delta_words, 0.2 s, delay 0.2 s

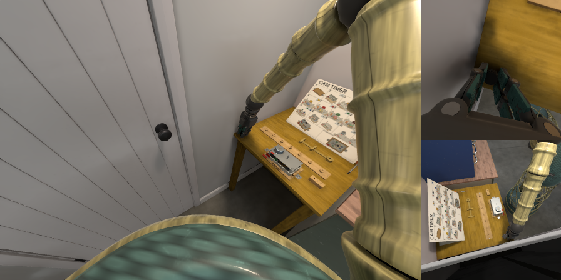R 201 589 639, -7 99 12, 52 14 -85, 24. Camera 1413, 0 72 70, 100 0 0

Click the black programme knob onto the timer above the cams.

R right 13 up 24 near 15 tipaway 0 close 9
